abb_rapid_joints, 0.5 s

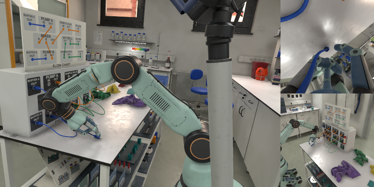R joints -6 34 78 -24 95 152, 431 -52 28, -52 -45 -72, -54 -48 69, 43, tips 0 28 101, 26 15 147, -26 15 147. Torso joints 145. Base. Camera 25 657 455, 26 -93 -25, -95 -29 8
MoveAbsJ [-6.0,33.9,77.8,-24.1,94.8,151.6], vmax, fine, tool0;
g_MoveTo 42.8;
Set_thumb [0.0,28.2,101.1];
Set_index [25.9,15.0,146.6];
Set_middle [-26.2,14.8,146.8];
Set_torso [144.9];
Set_base [0.0,0.0,0.0];

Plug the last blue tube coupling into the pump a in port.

MoveAbsJ [-4.5,36.7,74.8,-21.4,96.1,154.8], vmax, fine, tool0;
g_MoveTo 43.2;
Set_thumb [0.0,28.1,102.6];
Set_index [26.0,15.2,146.5];
Set_middle [-26.6,14.9,146.8];
Set_base [0.2,0.0,0.0];
